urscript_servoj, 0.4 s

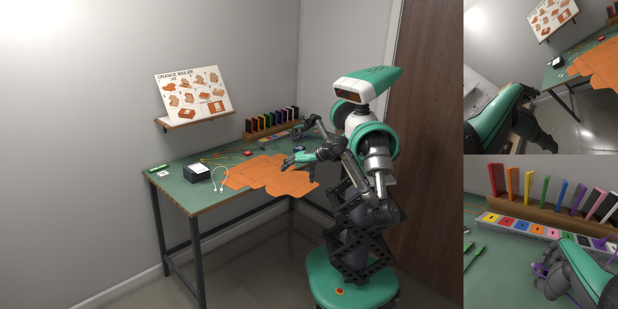R joints 6 13 73 106 32 -84 0, 275 -640 867, 35 22 -91, 53 -85 0, 2, tips 18 36 107, 18 60 108, 6 45 63, -10 43 56, -22 42 51. L joints 6 49 46 132 86 -95 -6, 370 342 1124, 24 -13 -96, -84 46 -27, 96, tips 15 12 123, 21 -106 124, 4 -106 125, -13 -107 122, -28 -104 102. Torso joints 268. Base. Camera 541 1535 1763, 7 -91 -42, -100 -6 -4
servoj([0.1001, 0.2220, 1.2820, 1.8505, 0.5610, -1.4695, 0.0036]) # right
rq_move(251) # right
set_thumb([0.018, 0.036, 0.107]) # right
set_index([0.018, 0.060, 0.108]) # right
set_middle([0.006, 0.045, 0.063]) # right
set_ring([-0.010, 0.043, 0.056]) # right
set_little([-0.022, 0.042, 0.051]) # right
servoj([0.1032, 0.8492, 0.7962, 2.3087, 1.5006, -1.6633, -0.1090]) # left
rq_move(0) # left
set_thumb([0.015, 0.012, 0.123]) # left
set_index([0.021, -0.106, 0.124]) # left
set_middle([0.004, -0.106, 0.125]) # left
set_ring([-0.013, -0.107, 0.122]) # left
set_little([-0.028, -0.104, 0.102]) # left
set_torso([0.268])
set_base([0.000, 0.000, 0.0000])

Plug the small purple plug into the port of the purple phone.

servoj([0.1061, 0.1803, 1.2462, 1.8318, 0.5328, -1.4058, -0.0029]) # right
rq_move(254) # right
set_thumb([0.018, 0.040, 0.105]) # right
set_index([0.019, 0.056, 0.106]) # right
set_middle([0.006, 0.044, 0.063]) # right
set_ring([-0.011, 0.043, 0.056]) # right
set_little([-0.021, 0.041, 0.051]) # right
servoj([0.1041, 0.8510, 0.7932, 2.3086, 1.4997, -1.6615, -0.1073]) # left
